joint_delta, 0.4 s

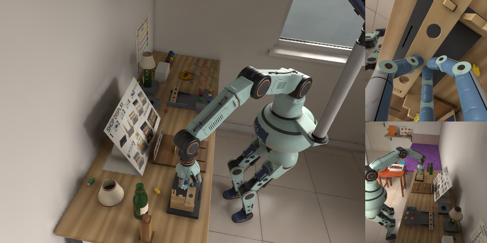R joints -25 59 55 3 64 47, 559 300 85, -12 5 -99, 92 -38 -13, 3, tips 0 -12 147, 6 6 144, -5 6 145. Torso joints 291. Base. Camera 793 870 971, -22 -72 -66, -97 22 9

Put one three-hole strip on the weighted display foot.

R500504500500496500497t500509495i494494496m506494495 B500500500
